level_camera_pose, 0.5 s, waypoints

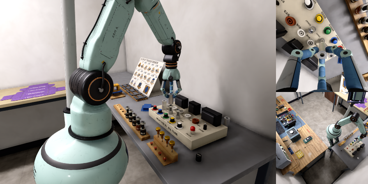R 164 325 843, 0 100 -1, -74 1 67, 21, tips 0 -19 146, 17 9 146, -15 9 146. Base. Camera 493, -2 33 94, 100 5 0
R541581461500600499426501567021t500500500i500500500m500500500 B500500500

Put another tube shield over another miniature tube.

R541583461500600496426502567007t500515493i481490489m519489488
